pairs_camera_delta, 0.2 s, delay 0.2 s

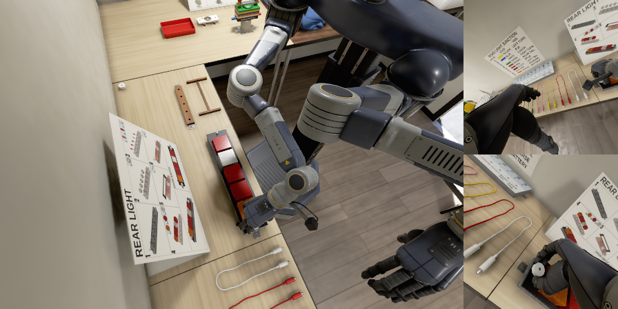R 75 221 731, -5 49 87, -89 38 -26, 25, tips 13 27 124, 25 65 126, 6 69 125, -10 42 56, -22 42 51. L 312 207 465, -4 49 87, 79 -52 33, 96, tips 15 12 123, 21 -106 124, 4 -106 125, -13 -107 122, -28 -104 102. Base. Camera 792, 4 -49 -87

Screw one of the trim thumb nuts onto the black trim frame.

R: position x=-1 y=-1 z=+1 rotation rx=+1.8 ry=-18.2 rz=-32.0 grip=-17 thumb thumb_x=+2 thumb_y=+2 thumb_z=+0 index index_x=-1 index_y=-1 index_z=+0 middle middle_x=+0 middle_y=-9 middle_z=+1 ring ring_x=+0 ring_y=-1 ring_z=+10 little little_x=+1 little_y=-3 little_z=+9 | L: position x=-1 y=-1 z=+0 rotation rx=-0.1 ry=+0.1 rz=+0.0 | base forward=+0 left=+0 turn_left=+0.0
